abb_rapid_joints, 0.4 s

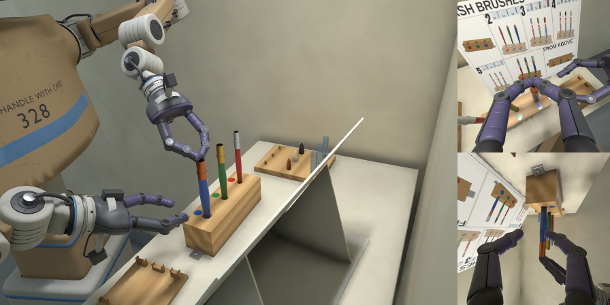R joints 76 73 -111 138 9 -26 -22, 403 -180 136, 68 61 -41, -67 74 1, 36, tips 0 -26 146, 0 26 147. L joints 108 4 -101 108 -43 -33 -132, 441 -103 211, 56 -60 -58, -74 -67 -3, 0, tips 0 6 146, 0 -6 146. Torso joints 457. Base. Camera 588 -657 509, -14 87 -47, 99 12 -7
T_ROB_R: MoveAbsJ [76.1,72.6,-111.2,137.5,8.8,-26.3,-22.1], vmax, fine, tool0;
T_ROB_R: g_MoveTo 35.6;
T_ROB_R: Set_thumb [0.0,-26.1,146.3];
T_ROB_R: Set_index [0.0,26.0,146.6];
T_ROB_L: MoveAbsJ [108.4,4.3,-101.0,107.6,-43.3,-32.5,-131.6], vmax, fine, tool0;
T_ROB_L: g_MoveTo 0.0;
T_ROB_L: Set_thumb [0.0,5.8,145.6];
T_ROB_L: Set_index [0.0,-5.7,145.8];
Set_torso [456.8];
Set_base [0.0,0.0,0.0];

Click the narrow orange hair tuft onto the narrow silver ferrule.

T_ROB_R: MoveAbsJ [76.0,72.7,-111.2,137.9,9.0,-26.6,-22.4], vmax, fine, tool0;
T_ROB_R: Set_thumb [0.0,-26.1,146.4];
T_ROB_R: Set_index [0.0,26.2,146.6];
T_ROB_L: MoveAbsJ [110.9,11.5,-100.7,117.6,-49.0,-34.5,-123.5], vmax, fine, tool0;
T_ROB_L: g_MoveTo 28.0;
T_ROB_L: Set_thumb [0.0,22.0,146.0];
T_ROB_L: Set_index [0.0,-22.3,146.7];
